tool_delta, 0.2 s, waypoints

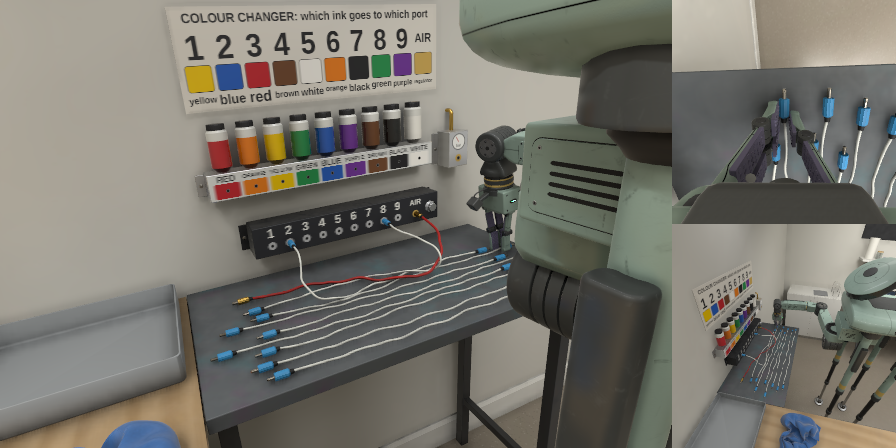R 374 396 894, 12 99 5, 36 0 -93, 12. Base. Camera 416, -3 33 94, 100 8 0

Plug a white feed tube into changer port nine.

R501500481500500497488 B500500500
